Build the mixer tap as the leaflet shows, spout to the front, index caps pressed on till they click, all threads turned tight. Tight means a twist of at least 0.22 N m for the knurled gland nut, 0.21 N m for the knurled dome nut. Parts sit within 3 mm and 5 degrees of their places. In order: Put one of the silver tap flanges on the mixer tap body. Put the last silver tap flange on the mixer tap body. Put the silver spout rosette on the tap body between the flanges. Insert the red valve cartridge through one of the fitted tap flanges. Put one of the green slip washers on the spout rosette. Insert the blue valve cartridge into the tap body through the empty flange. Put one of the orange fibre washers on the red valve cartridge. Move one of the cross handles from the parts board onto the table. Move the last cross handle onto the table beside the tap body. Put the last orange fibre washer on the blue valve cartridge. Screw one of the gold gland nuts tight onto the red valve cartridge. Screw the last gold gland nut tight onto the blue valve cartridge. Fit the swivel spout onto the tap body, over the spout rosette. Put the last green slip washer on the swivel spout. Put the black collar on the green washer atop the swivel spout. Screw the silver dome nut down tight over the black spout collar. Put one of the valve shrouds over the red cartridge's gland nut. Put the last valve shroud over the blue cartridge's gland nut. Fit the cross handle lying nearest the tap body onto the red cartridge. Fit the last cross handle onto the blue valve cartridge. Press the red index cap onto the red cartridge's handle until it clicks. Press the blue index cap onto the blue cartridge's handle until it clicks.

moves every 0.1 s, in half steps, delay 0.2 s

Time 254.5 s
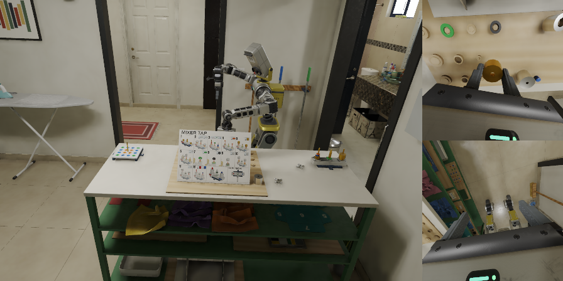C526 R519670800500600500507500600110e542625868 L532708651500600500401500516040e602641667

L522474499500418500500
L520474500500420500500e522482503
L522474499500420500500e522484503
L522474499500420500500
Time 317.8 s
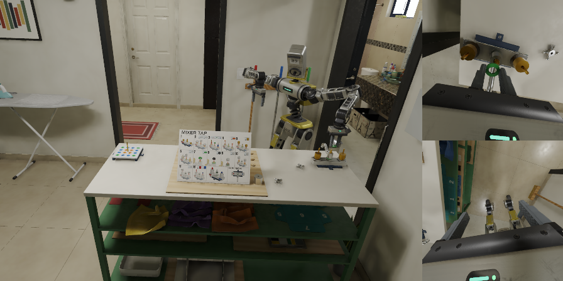C526 R596670762500600500456500590110e583626832 L705698643500600500400500500029e745624699

hold
hold
L492516499
L486530498
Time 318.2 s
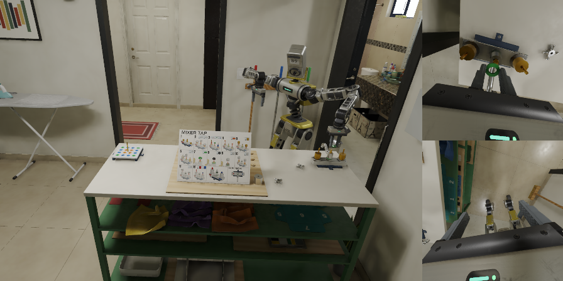C526 R597670762500600500456500590110e583626832 L705699643500600500400500500029e745624699

L489538495
L496532498
L500518500
L500506500
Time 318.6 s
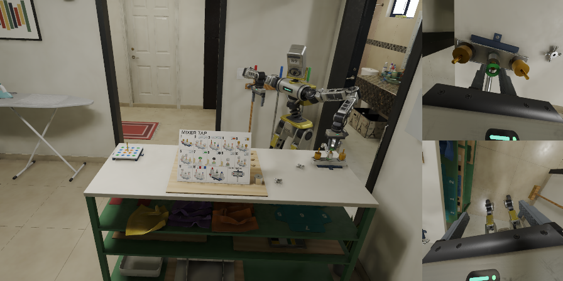C526 R597670762500600500456500590110e583626832 L703706642500600500400500500029e744627697

hold
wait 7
L497500500
hold
hold
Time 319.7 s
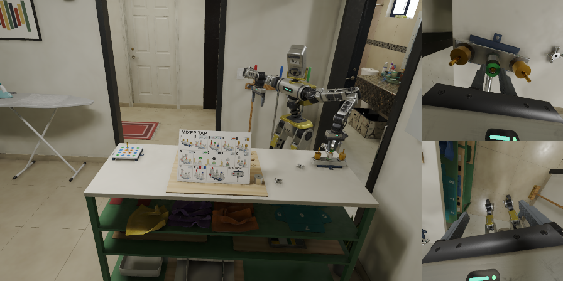C526 R597670762500600500456500590110e583626832 L702706642500600500400500500029e744627697

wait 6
L502506499
L502512499
L500514500
L500512500
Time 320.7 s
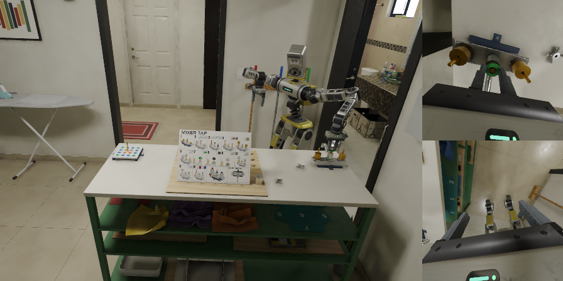C526 R597670762500600500456500590110e583626832 L703708642500600500400500500029e743627696

hold
hold
hold
L500506500
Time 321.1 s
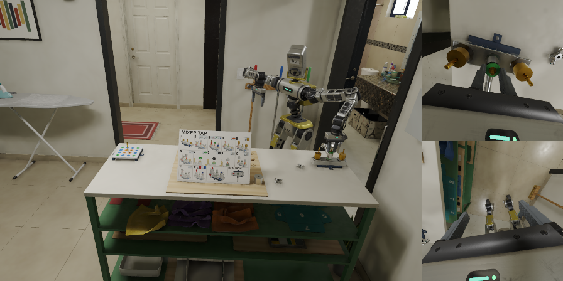C526 R597670762500600500456500590110e583626832 L703709642500600500400500500029e743628696

L500510500
L502508499
hold
hold
hold
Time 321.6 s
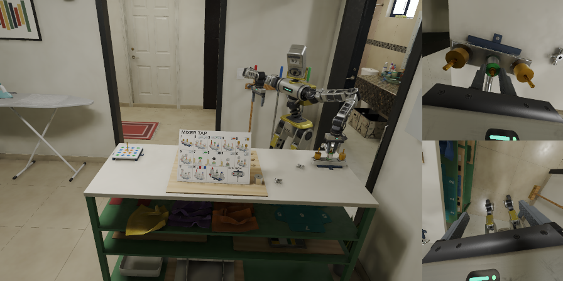C526 R597670762500600500456500590110e583626832 L703710642500600500400500500029e743628696

L500502500500500500510
L500502500500500500509
hold
hold
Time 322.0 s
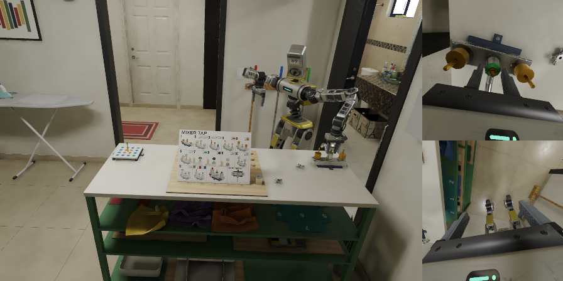C526 R597670762500600500456500590110e583626832 L703711642500600500400500500039e743628696

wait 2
L500478500
L499458498500498500500
L496444495494484499500
L493444488489466498500
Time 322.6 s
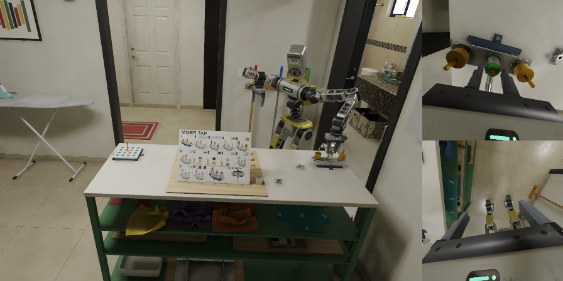C526 R597670762500600500456500590110e583626832 L703707642500600500400500500038e744627697

L490464480482446496500
L488486477478432494500
L489496475478432491500
L490498480481438491500
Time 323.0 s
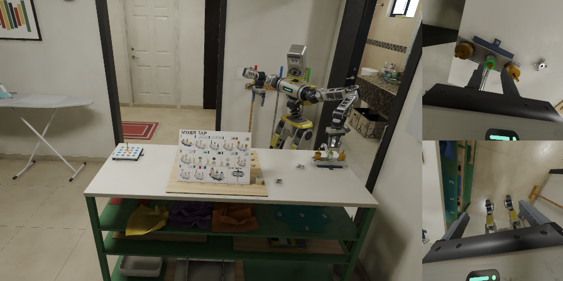C526 R597670762500600500456500590110e583626832 L701698638505599488407500463038e743623697

L494500485487454492500
L496500491491468494500
L499498496495484496500
hold
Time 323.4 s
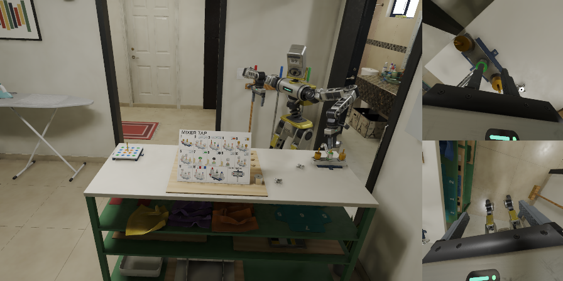C526 R597670762500600500456500590110e583626832 L699698635516597482425500434038e739624694

hold
L500500500500500500500
B501500499
B507500493
B517500481
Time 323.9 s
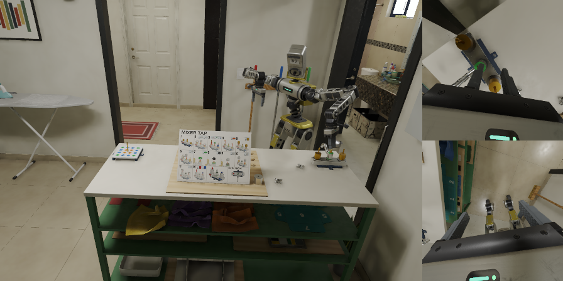C526 R597670762500600500456500590110e583626832 L699697634518597481428500431038e738624694

L494502499 B530499466
B541498453
R494502502 B550497443
L496500501 B557497435
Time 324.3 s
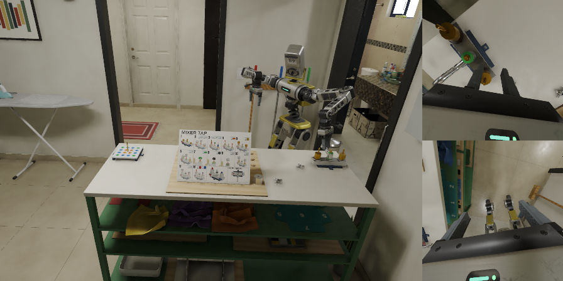C526 R585670765500600500463500593110e575626837 L678698630516597480423500437038e716624685

B562496430
B564496427
B563496428
B560496431
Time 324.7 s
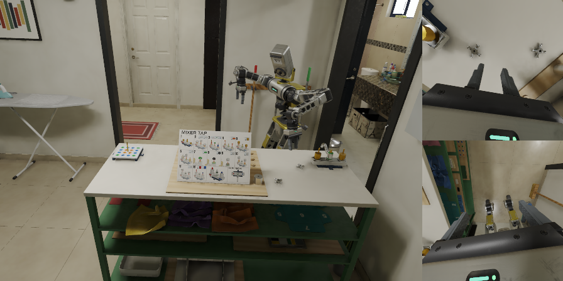C526 R554670777500600500482500598110e558626851 L618698627512597477412500453038e665624672

B555496437
B547497446
B537498457
L504498499 B526499469
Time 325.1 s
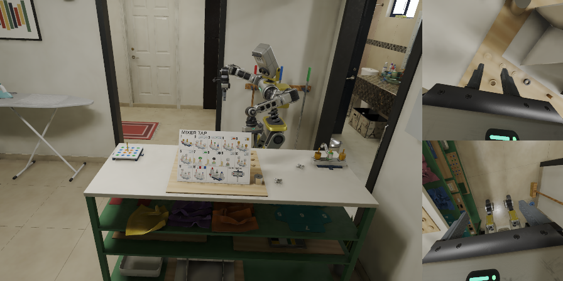C526 R526670796500600500503500600110e546626866 L558698636508597475404500472038e616624670

L506498498 B515500482
R503498498
L505500496
hold
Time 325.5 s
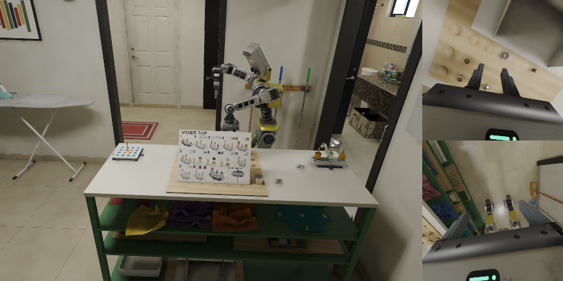C526 R517670805500600500511500599110e543626871 L536697643505597474402500480038e601624672

R500500500
hold
hold
hold
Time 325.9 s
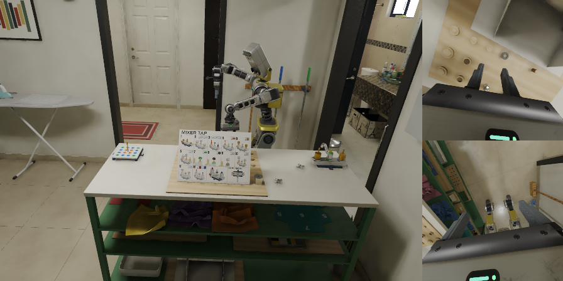C526 R517670804500600500511500599110e543626871 L537698642505597475402500480038e602624672

L495510489
L489524478
L480538465
L472546456
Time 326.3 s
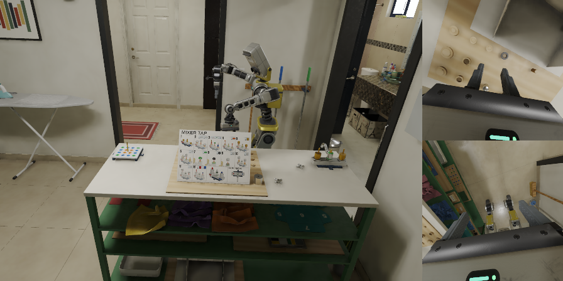C526 R517670804500600500511500599110e543626871 L536700640505597475402500480038e600626671

L471548454
L474546457
L479536468
L486524478
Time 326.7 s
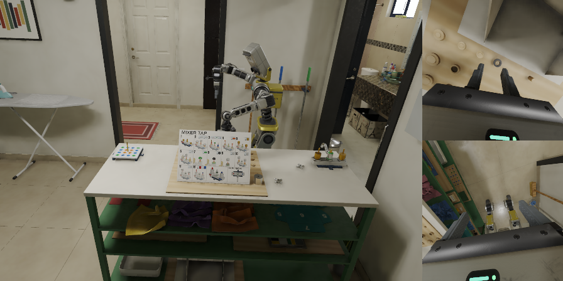C526 R517670804500600500511500599110e543626871 L530710630505597475402500480038e592639668

L493510488
L498504497
hold
hold
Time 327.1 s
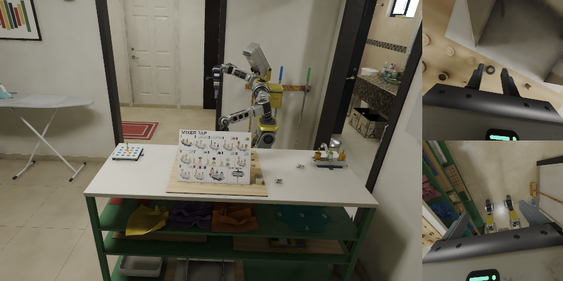C526 R517670804500600500511500599110e543626871 L528713627505597475402500480038e590644668

L500498500
hold
hold
hold
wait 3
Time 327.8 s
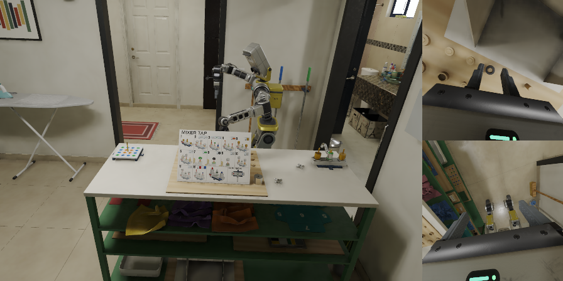C526 R517670804500600500511500599110e543626871 L528713627505597475402500480038e590644668

L502500499
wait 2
L500500500
L500502500
L499516506
L498532511
L498548511
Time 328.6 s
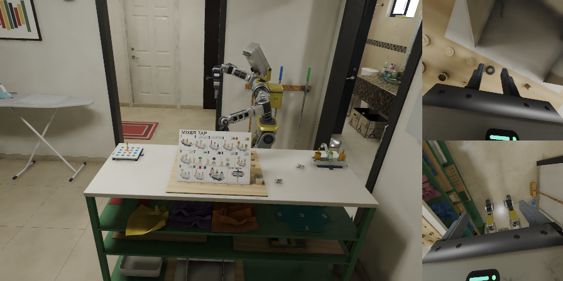C526 R517670804500600500511500599110e543626871 L528714627505597475402500480038e590644668

L500556507
L500550503
L500536500
L500518500
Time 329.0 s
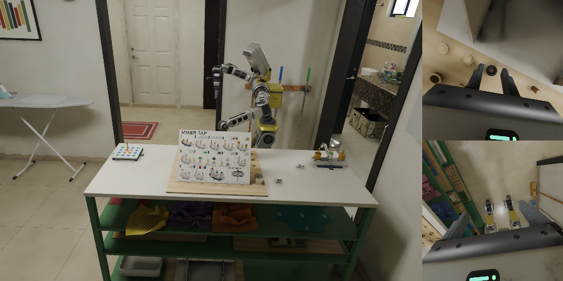C526 R517670804500600500511500599110e543626871 L528725629505597475402500480038e588649668

hold
hold
hold
L500500500500500500483
hold
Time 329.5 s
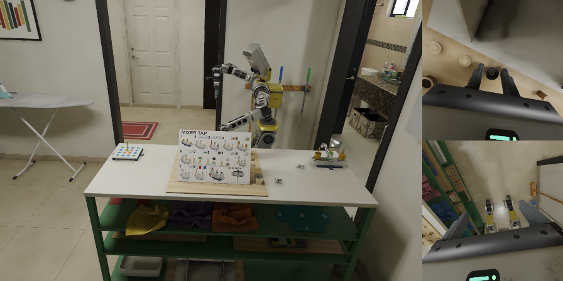C526 R517670804500600500511500599110e543626871 L528727629505597475402500480038e588650668

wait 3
L500500500500500500494
hold
hold
L500482500
L502460503500498500500
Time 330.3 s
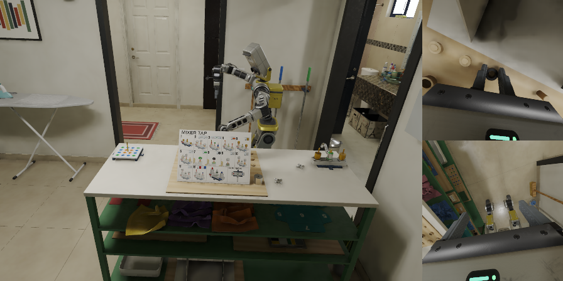C526 R517670804500600500511500599110e543626871 L528728629505597475402500480025e588650668

L513436511500488500500
L527424523500476500500
L547424537502460499500
L563430548502446499500
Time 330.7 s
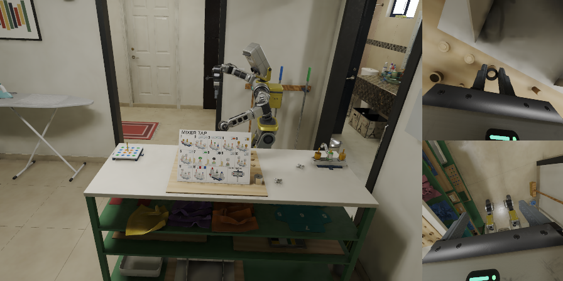C526 R517670804500600500511500599110e543626871 L531715632507596475404500471025e592640668

L564438550500444500500
L556446546500450500500
L543460535502462499500
L528474524502474499500
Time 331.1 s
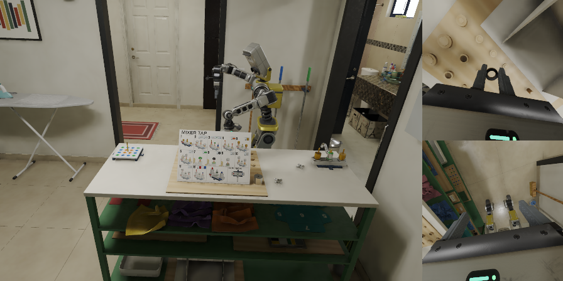C526 R517670804500600500511500599110e543626871 L544701642516596479422499437025e600624672

L514488512
hold
hold
hold
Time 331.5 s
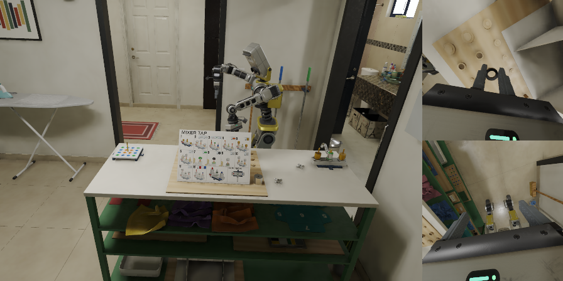C526 R517670804500600500511500599110e543626871 L547698645519597482430500429025e603620673

B497500503
B489500512
B477499525
L506500498501498502500 B465499538
L508498497 B454498548
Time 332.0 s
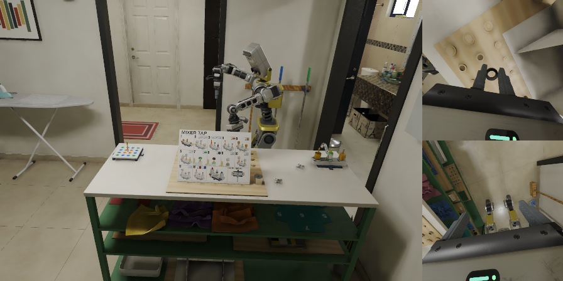C526 R520670802500600500508500600110e545626868 L553698643520596482432500427025e612620672

R503498498 B446498557
B441497563
L503500500 B438496568
R500500500 B436495569
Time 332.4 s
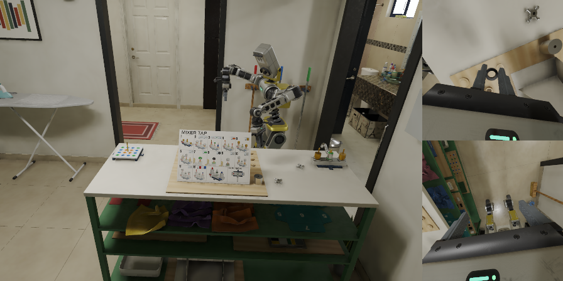C526 R541670786500600500493500600110e556626854 L599698634522597486444500417025e655620672

B437496568
B441496564
B446497558
B454498550
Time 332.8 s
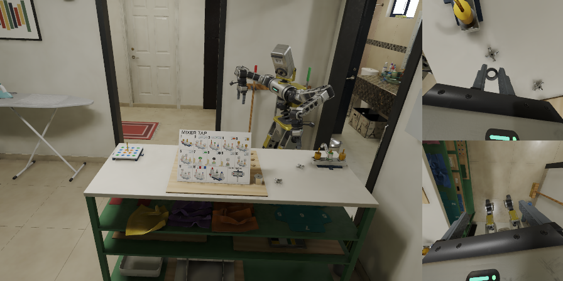C526 R577670768500600500470500595110e573626840 L669698635524597491465500406025e708620683

B464499540
B475499528
R496502501 L494500499 B487499514
L493500500
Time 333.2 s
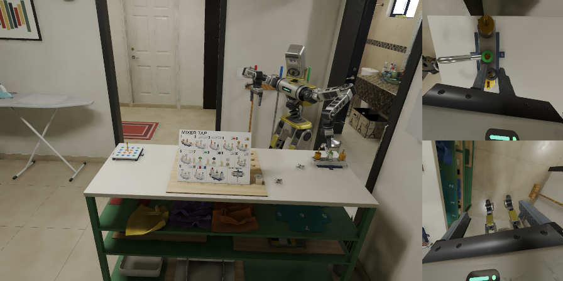C526 R598670763500600500458500591110e585626833 L705698642524597494477500403025e738620694

R496502501
hold
L502500499
hold
